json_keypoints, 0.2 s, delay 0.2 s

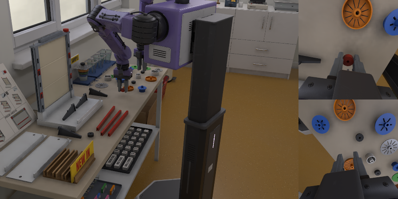R 444 -260 862, 0 0 -100, 100 0 0, 27. L 420 -50 800, 0 0 -100, -93 -36 0, 27. Base. Camera -675 1284 1521, 52 -75 -41, -82 -58 3
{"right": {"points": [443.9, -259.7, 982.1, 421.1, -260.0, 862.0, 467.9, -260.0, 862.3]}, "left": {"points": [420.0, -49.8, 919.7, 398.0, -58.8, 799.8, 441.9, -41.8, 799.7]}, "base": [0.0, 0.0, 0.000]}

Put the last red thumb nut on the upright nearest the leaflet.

{"right": {"points": [443.3, -259.6, 982.5, 420.5, -259.9, 862.4, 467.4, -260.0, 862.7]}, "left": {"points": [414.4, -2.6, 1021.5, 402.8, -17.6, 901.6, 424.8, 12.1, 901.5]}}
